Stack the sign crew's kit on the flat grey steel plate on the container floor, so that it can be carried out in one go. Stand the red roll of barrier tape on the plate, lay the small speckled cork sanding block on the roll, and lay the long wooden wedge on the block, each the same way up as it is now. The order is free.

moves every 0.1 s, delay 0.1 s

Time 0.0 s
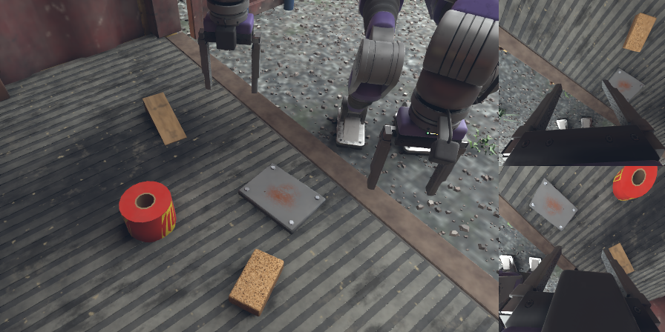C548 R490613402500600500401500514080e527471436 L559618343500600500401500514080e608499412

hold
R500503500 L500502500
R500508500e500507499 L500508500e500507499
R500511499e500510498 L500511500e500510498
R500509500e501508499 L500509500e500508499
Re500503499
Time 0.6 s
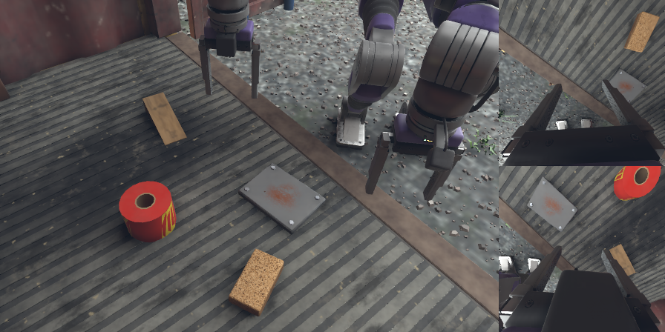C548 R489617402500600500401500514080e526474436 L559622343500600500401500514080e608502411

hold
hold
hold
R492506492500494501475 L509500495
R482513482500488501500 L518500489
R473519474500486502500 L524501485
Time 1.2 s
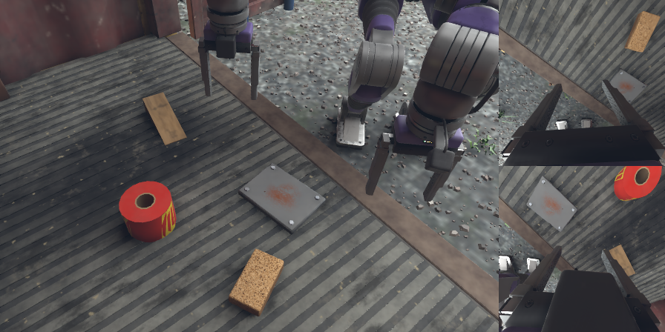C548 R488618401499600500401499511080e526476435 L560622342500600500401500514080e609502411

R468522470499486502500 L524501485
R466524468499486502500 L519500489
R465525467499486502500 L513500493
R465526468499486502500 L507500496
R466526468499486502500
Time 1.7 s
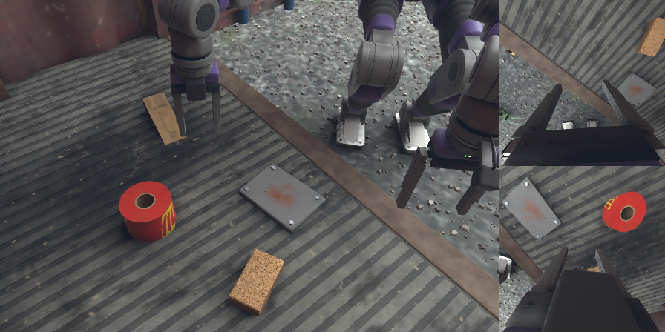C548 R470631383497600499402496482055e516497428 L571622336500600500401500514080e614502408

R467527469500486502500
R469527471500486502500
R475524476499486502500
R482520482498487502500
R490514490499489502500
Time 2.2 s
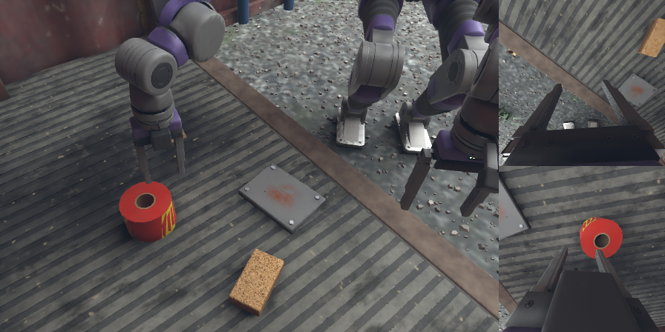C548 R455644370495600498409494459055e511516426 L571622335500600500401500514080e614502408

R496509496499491502500
hold
R500501500500498501500
hold
R500500500500500500500
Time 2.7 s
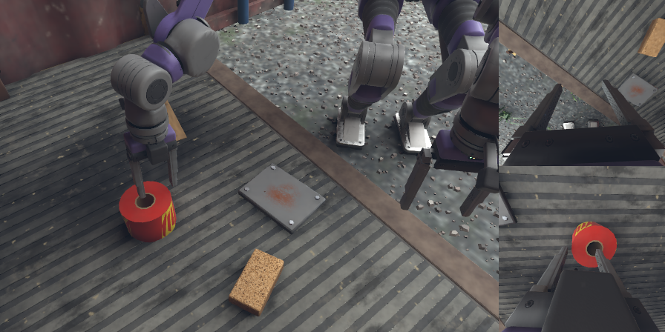C548 R452648367492600496416491447055e510522426 L571622335500600500401500514080e614502408

R500501500
R500508501
R501516501
R501520501
R500520500
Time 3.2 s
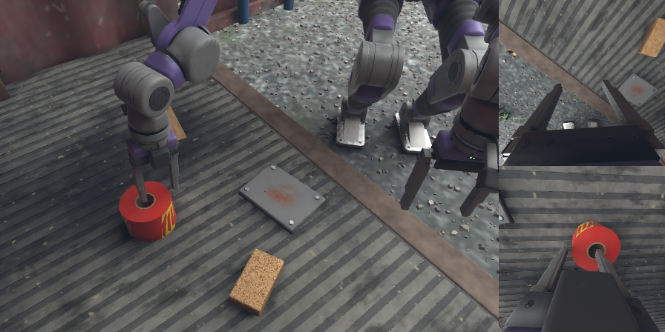C548 R453653367493600496416491447055e510525426 L571622335500600500401500514080e614502408

R500516500
R500512500
R500507500
hold
hold
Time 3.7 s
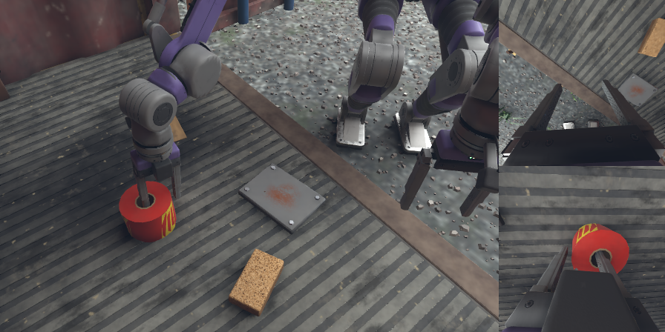C548 R453660367493600496416491447055e510533427 L571622335500600500401500514080e614502408

R500499500500500500460
R500499500500500500460
R500500500500500500460
R500500500500500500460
R500500500500500500490
R500500500500500500490
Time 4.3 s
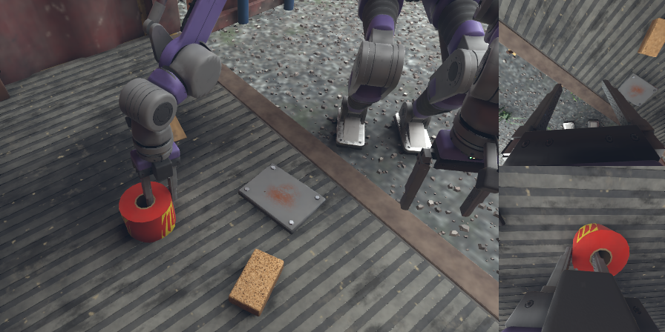C548 R453659367493600496416492447038e510533427 L571622335500600500401500514080e614502408

R500500500500500500490
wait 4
R504490501500505500500
R511480502500510499500
R525477503500513499500
R539478503500515499500
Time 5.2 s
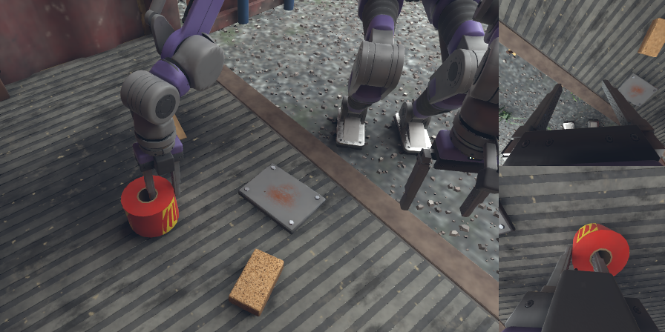C548 R458653368494600497409493458037e512524425 L571622335500600500401500514080e614502408

R547483504500517499500
R549487506500518499500
R550491506500517499500
R551492505500517499500
R551494505500517498500
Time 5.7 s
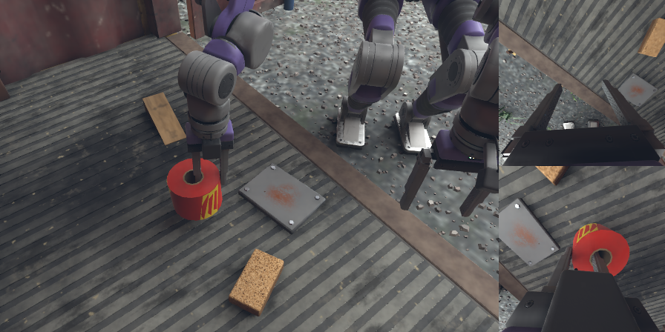C548 R482648371495600498401494486037e520510421 L571622335500600500401500514080e614502408

R551495505500517498500
R551497505500517498500
R551497505500517499500
R548499505501517499500
R544501505501517499500
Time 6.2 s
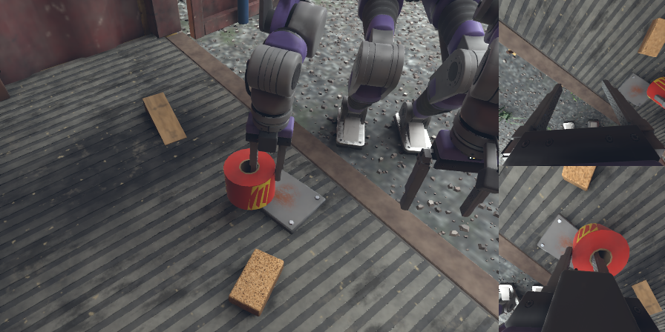C548 R509646373497600499402498518037e532503418 L571622335500600500401500514080e614502408

R536504504500517498500
R526505503500516498500
R514504501500513499500
R505502500500509500500
R501501500500504500500
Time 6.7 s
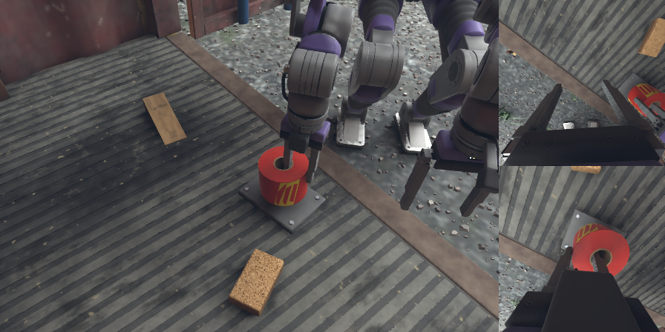C548 R524648375500600500411500545037e539503415 L571622335500600500401500514080e614502408

hold
hold
hold
R500504500501500502500
R500510499502500504500
R500512499502500504500
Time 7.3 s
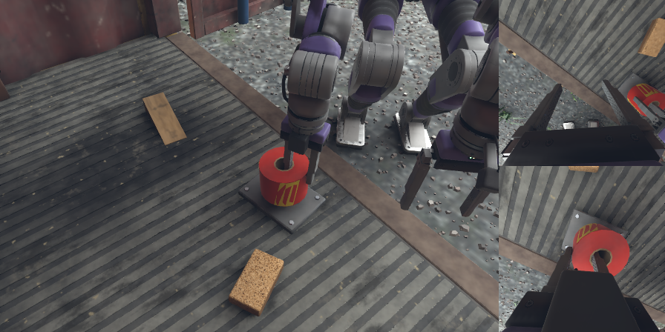C548 R524650375500600500412499547037e539504415 L571622335500600500401500514080e614502408

R499511500502500504500
R500508500502500503500
R500506500501500501518
R500503500
hold
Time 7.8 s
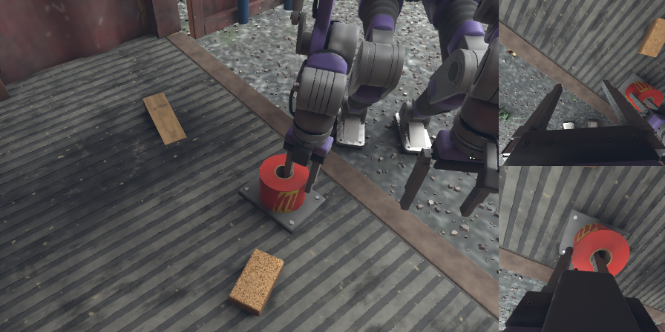C548 R524655375495600503412494547037e541510413 L571622335500600500401500514080e614502408

hold
hold
hold
R500487500
R500474499500500500525
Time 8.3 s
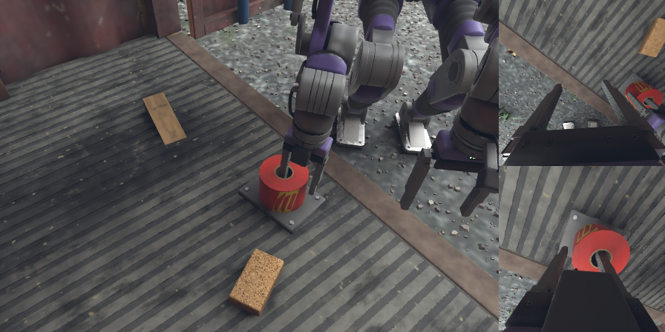C548 R523655375495600503412494547055e541510413 L571622335500600500401500514080e614502408

R497468494498500501500
R493470485496499501500
R487480471495499501500
R482493458495500501500
R479505452495500501500
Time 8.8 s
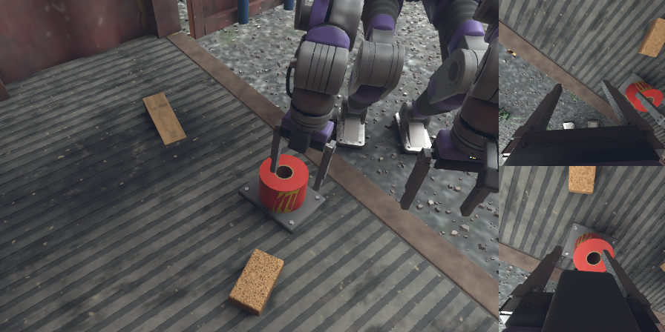C548 R520641366493600498411495546080e541498416 L571622336500600500401500514080e614502408

R478513453495499501500
R479519454494499501500
R481524458494499501500
R485528466494500501500
R489529476494500501500
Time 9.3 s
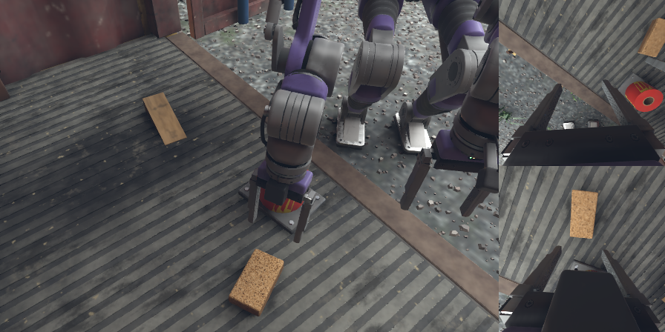C548 R509650342492599489411498545080e537514413 L571622335500600500401500514080e614502408

R494524486495499501500
R498516494495499501500
R500508498
hold
hold
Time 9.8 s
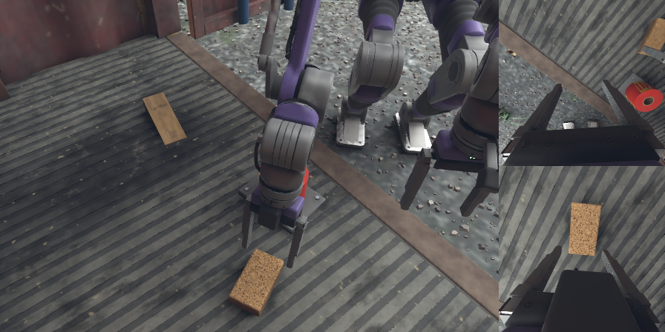C548 R507659336491598482411500545080e536527413 L571622335500600500401500514080e614502408

hold
R499511500
R499521500
R499522500
R500517500
R500509500
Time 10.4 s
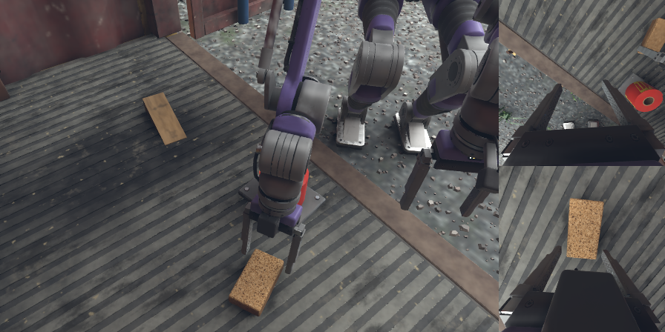C548 R506666336491598482411500545080e536534413 L571622335500600500401500514080e614502408

hold
R500500500
R500500500500500500460
R500500500500500500460
R500500500500500500460
R500500500500500500460
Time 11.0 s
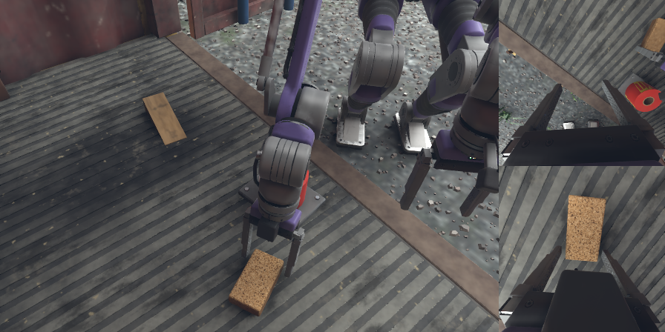C548 R507669336491598482411500545070e536537413 L571622335500600500401500514080e614502408

R500500500500500500460
R500500500500500500490
R500500500500500500490
R500500500500500500490
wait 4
R501487501500495500500
R501473503500489500500
R501462511500485500500
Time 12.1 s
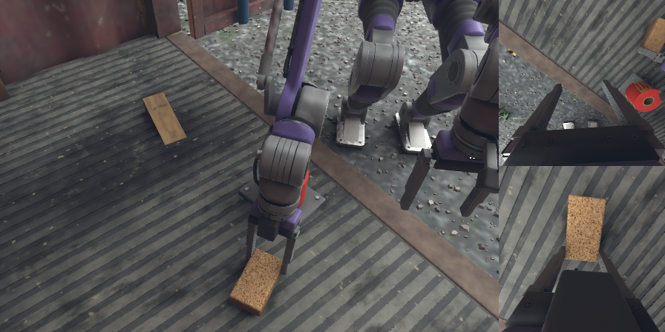C548 R507667336491598481409500542061e536534413 L571622335500600500401500514080e614502408

R502458519500482500500
R503460529500481500500
R504466537500481500500
R503474543500481500500
R504480547501481499500
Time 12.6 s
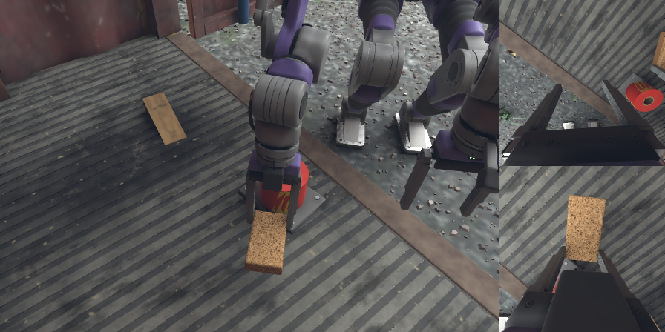C548 R508646348497598479401500511061e534508415 L571622335500600500401500514080e614502408

R504485549501481499500
R504489550500481500500
R504494549500481500500
R504497546501481500500
R503502538501481500500
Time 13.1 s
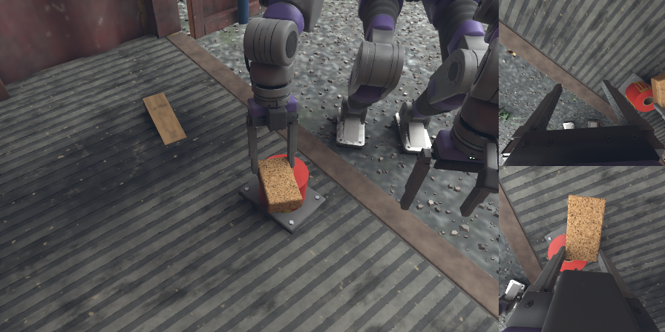C548 R510639377506598479404500472061e529494422 L571622335500600500401500514080e614502408

R503505528501482500500
R502506515500485500500
R501505506500489500500
R500502501500494500500
hold
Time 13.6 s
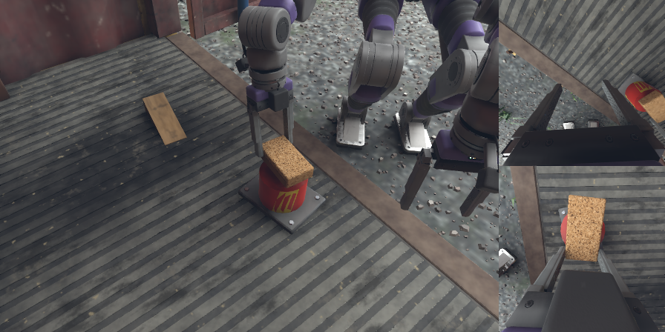C548 R511641387511598482415500447061e526495423 L571622335500600500401500514080e614502408

hold
hold
R500507500
R499513500
R499513499
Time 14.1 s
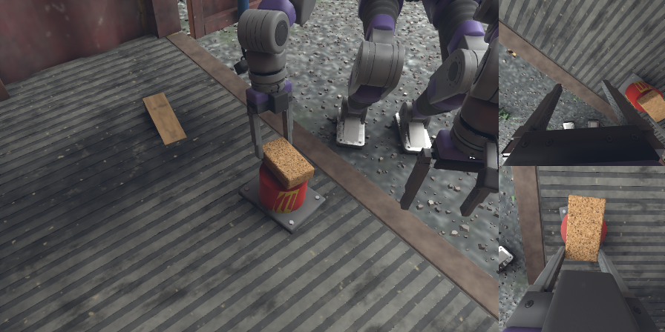C548 R511643387511598482415500447061e526496422 L571622335500600500401500514080e614502408

R500510500500500500519
hold
hold
hold
hold
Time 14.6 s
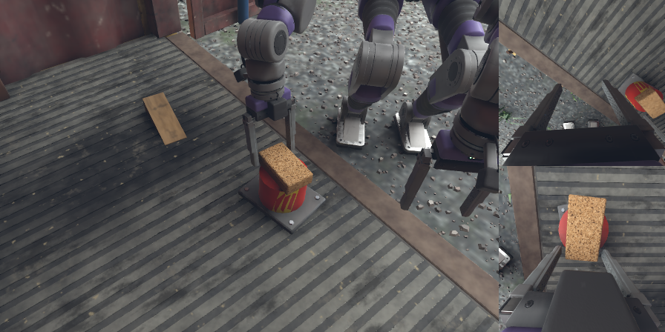C548 R511646387511598482415500447080e525500421 L571622335500600500401500514080e614502408

hold
R500489500
R498478501501500500500
R491475508502501500500
R482480515503501501500
R471488524503501502500
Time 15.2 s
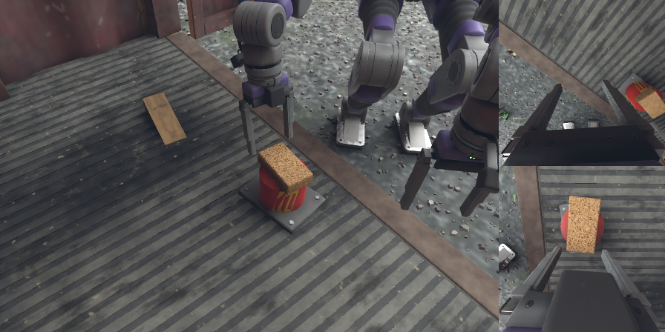C548 R508638390511598484415501447080e526493424 L571622335500600500401500514080e614502408

R462496531503501503500
R459502534504501502500
R459506534504500502500
R460508533504500502500
R460509533504501503500
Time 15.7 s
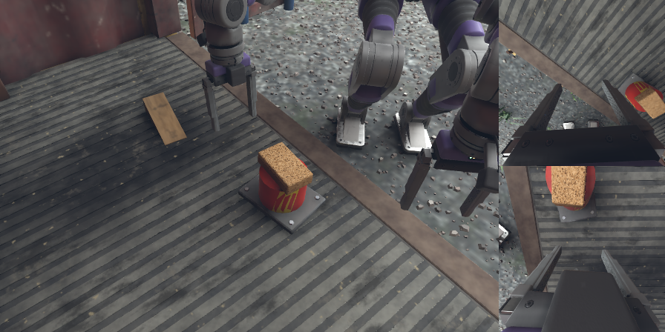C548 R486638408506599491414501448080e513493432 L571622335500600500401500514080e614502408

R460510533504501503500
R459511533504501502500
R459512533504501502500
R460513533504501502500
R461513533504501503500
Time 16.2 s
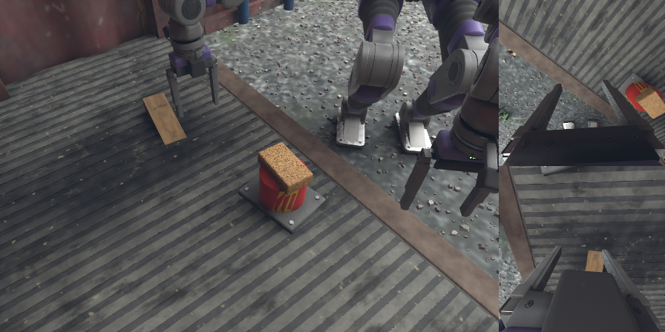C548 R464644426502600498413501450080e501500440 L571622335500600500401500514080e614502408

R461514533504501503500
R461515532504501503500
R462515531504500502500
R466515528504500502500
R472514523504501503500
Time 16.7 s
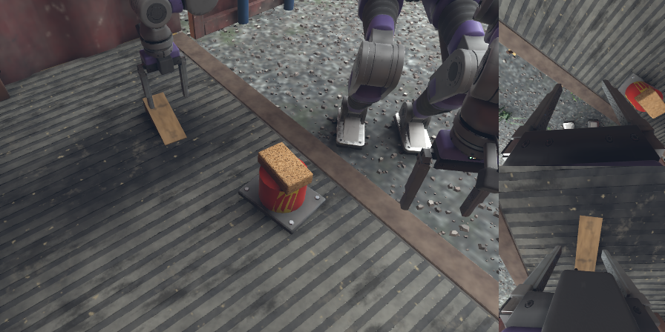C548 R444652442498600505413501451080e491510449 L571622335500600500401500514080e614502408

R482512516504501503500
R490509509503501502500
R495505504
R498502501501500501500
hold
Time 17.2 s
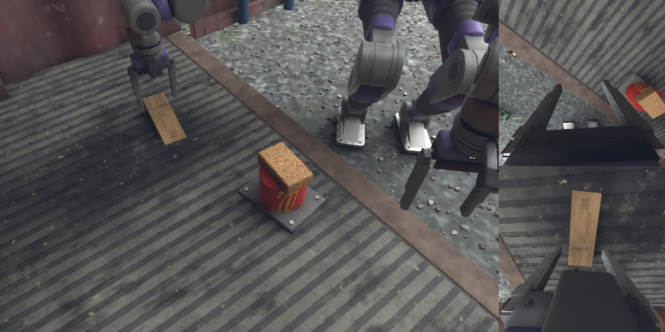C548 R438656447495599509412500452080e489515451 L571622335500600500401500514080e614502408

hold
R500511500
R500522500
R500526500
R500524500
